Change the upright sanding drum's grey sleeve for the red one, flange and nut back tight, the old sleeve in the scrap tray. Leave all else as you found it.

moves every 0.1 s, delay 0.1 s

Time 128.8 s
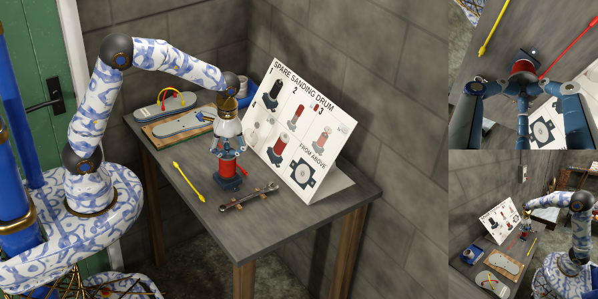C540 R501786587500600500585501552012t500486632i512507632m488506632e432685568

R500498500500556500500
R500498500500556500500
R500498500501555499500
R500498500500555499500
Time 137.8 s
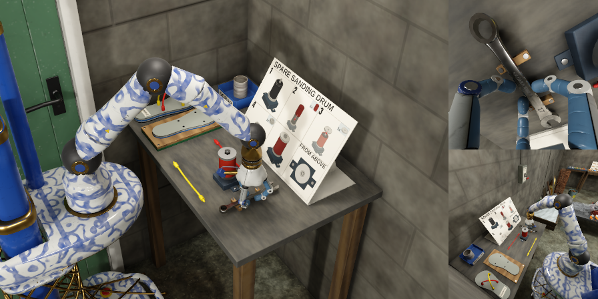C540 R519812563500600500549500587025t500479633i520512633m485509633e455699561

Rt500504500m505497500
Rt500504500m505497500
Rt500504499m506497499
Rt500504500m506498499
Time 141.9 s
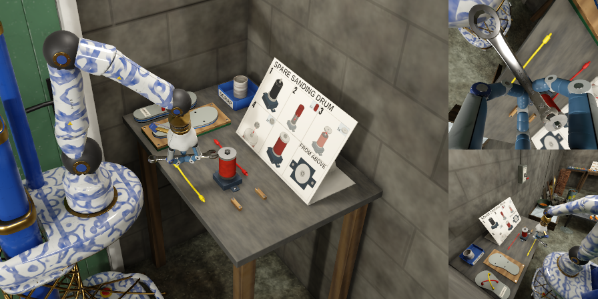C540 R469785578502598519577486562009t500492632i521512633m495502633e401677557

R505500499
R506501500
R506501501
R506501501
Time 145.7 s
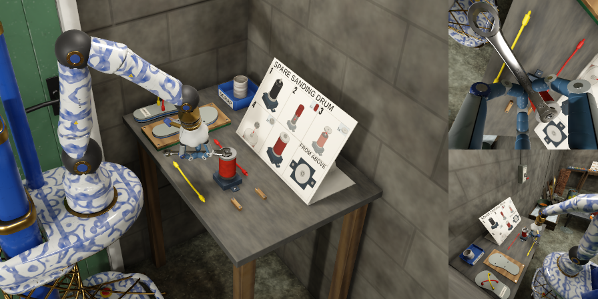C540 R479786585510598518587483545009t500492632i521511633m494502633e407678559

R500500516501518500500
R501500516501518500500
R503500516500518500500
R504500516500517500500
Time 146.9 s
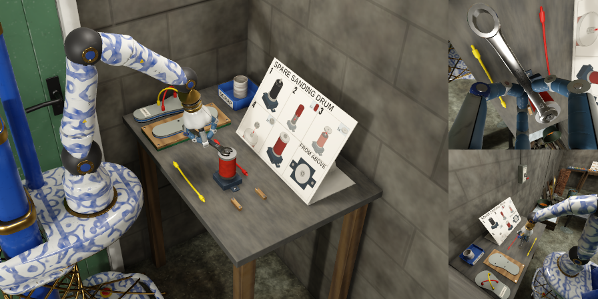C540 R483786601520598506594483471009t500492632i521511633m494501633e413679564

R514500514501518499500
R515500513501517499500
R516500512500517500500
R518500512500518500500
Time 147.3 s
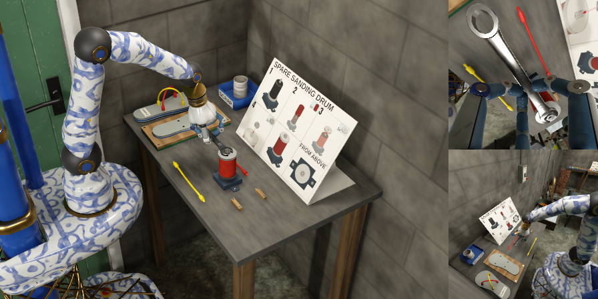C540 R488786605521598500583482448009t500492632i521511633m494501633e418680567

R519500511500518499500
R519500509501518499500
R520500508501517499500
R519500507500516500500
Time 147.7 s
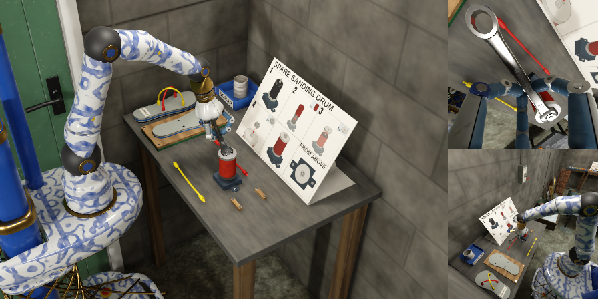C540 R493786608520598495567482428009t500491632i520511633m494501633e423682572

R518500506500513499500
R514500504501508499500
R510500503
hold
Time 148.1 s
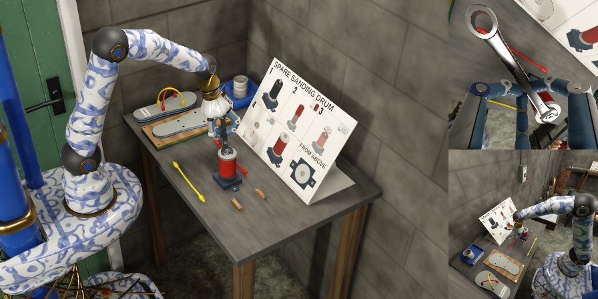C540 R496786609519598491553482417009t500491632i520511633m494501633e427684575

hold
R509500503500501500500
R511500503500503500500
R512500503500504500500
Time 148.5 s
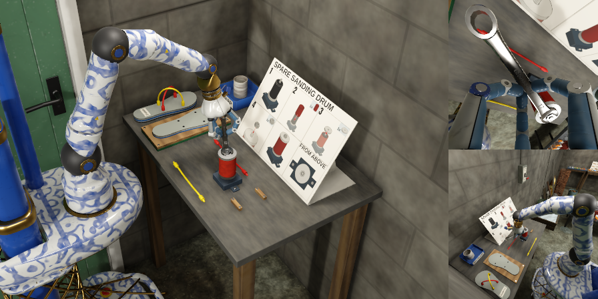C540 R497786609519598491552482417009t500491632i520511633m494501633e427684575

R512500503500505499500
R512500502500505499500
R512500502501505499500
R512500502501504500500
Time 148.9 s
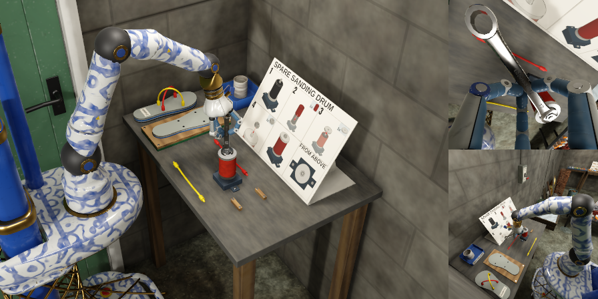C540 R498786609518598489546482413009t500491632i520511633m494501633e428685576

R512500502500505500500
R513500502500505500500
R514500502500505499500
R514500501501505499500
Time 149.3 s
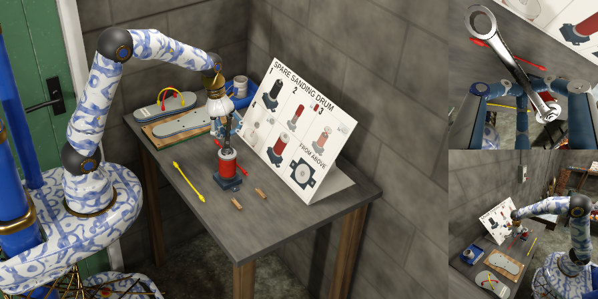C540 R500786609517598488541482410009t500491632i520511633m494501633e430686577

R513500501501505499500
R513500501500505500500
R514500501500505500500
R514500500500505500500
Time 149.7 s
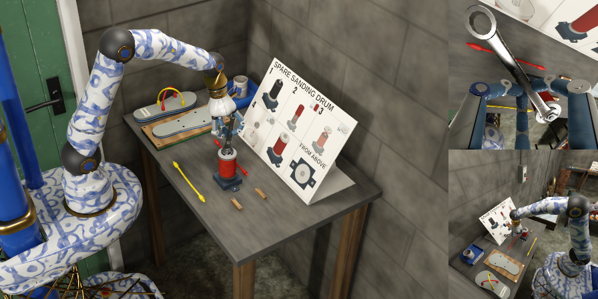C540 R501786609516598487535482408009t500491632i520511633m494501633e431687578

R514500500500505499500
R514500500500505499500
R501501500500499501500
hold
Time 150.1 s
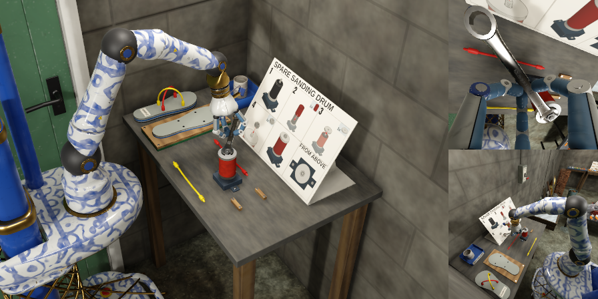C540 R502786609516598486529482406009t500491632i520511633m494501633e432688579

hold
R503500500500500500500
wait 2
R501500500500499500500
R499500500500496500500
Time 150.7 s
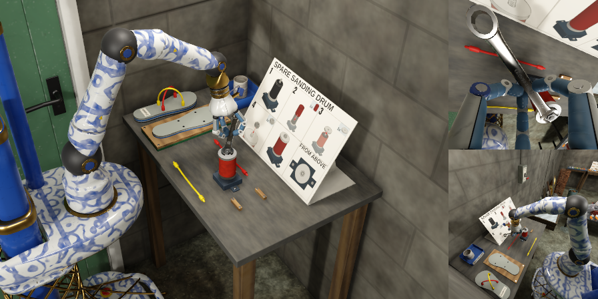C540 R502786610516598487532482407009t500492632i521511633m494502633e431687579

R497500500500493500500
R497500500
R498500501
R500500503m509496494
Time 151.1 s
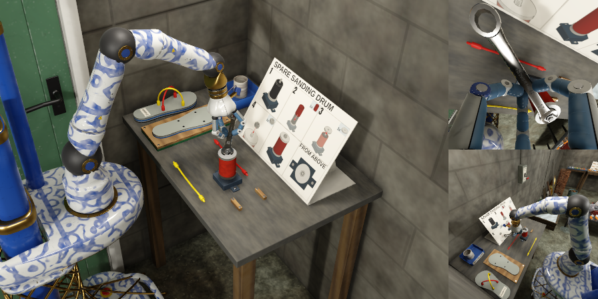C540 R501786610517598488538482409009t500492632i521512633m494502633e430686578

R500500505
R499499506
R499499506
hold
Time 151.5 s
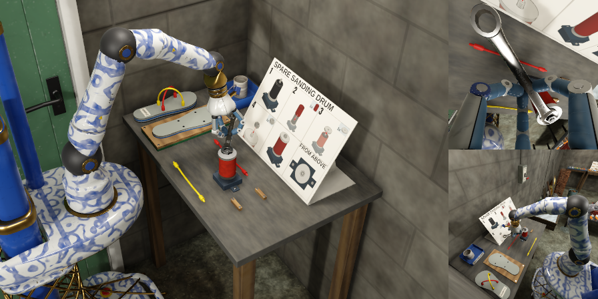C540 R500786611517598488538482409009t500492632i521512633m494502633e430687579

hold
hold
R499498507
R498496513
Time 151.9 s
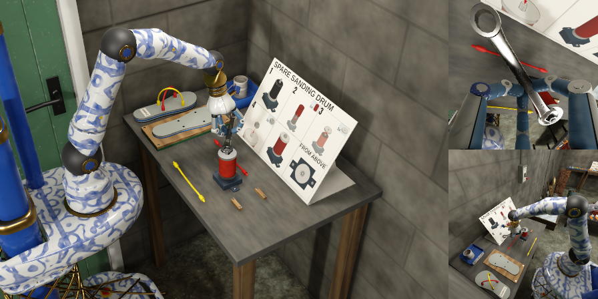C540 R500786612517598488538482409009t500492632i521512633m494502633e431687579

R498491513500499500500
R499487507500498500500
R503488493499492502500
R508492479498484503500
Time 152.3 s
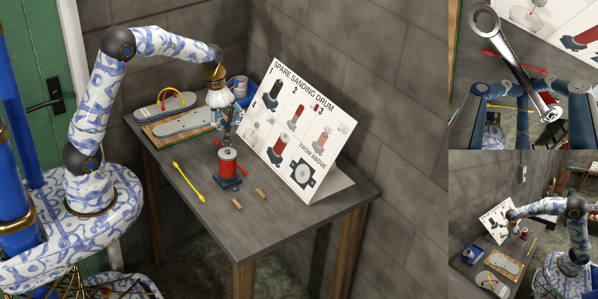C540 R500782617517598488541482410009t500492632i521512633m495502633e430687580

R514493463498474505500
R517492453497467506500
R520491447496463507500
R521491444496460507500
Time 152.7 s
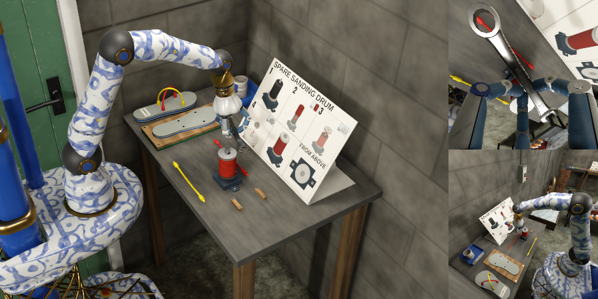C540 R506779600514599491573484434009t500492632i521512633m495502633e431685573

R521491444497459506500
R520492445497459506500
R518498450497459506500
R517506456498458505500
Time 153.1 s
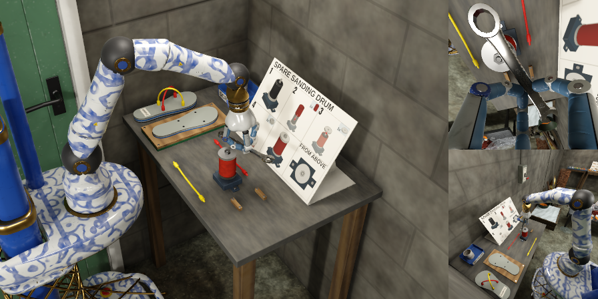C540 R514776578509599494599490487009t500492632i521512633m495502633e434685564

R514517464499458505500
R510527473499459505500
R507539484499459504500
R503548492500459504500e525516484
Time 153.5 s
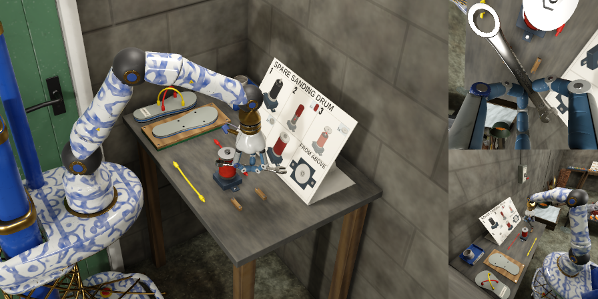C540 R519785564504600497589498545009t500492632i521512633m495502633e441689557

R501550497501462503500
R500547499501466502500
R500535500501476501500
R500524500500485501500
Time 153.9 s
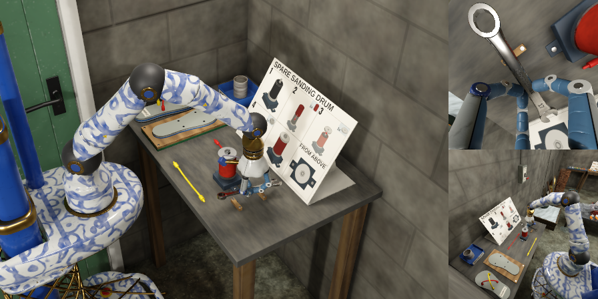C540 R520805563500600500554500584009t500492632i521512633m495502633e452696551

R499517500500493500500
R499513501500497500500t500505497i492496495
R500507500t500499498i495497496m502500496
R500502500500501500500t500487500i500501498m489508499
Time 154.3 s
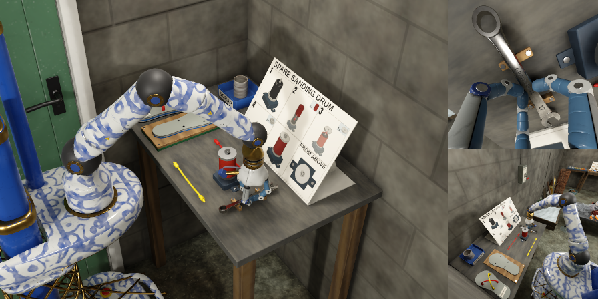C540 R520812563500600500546500589009t500492632i521512633m495502633e456700549

R500502500t500480501i504503500m482512500
Rt500482502i506504501m480513501
Rt500489501
Rt500496500m494504501
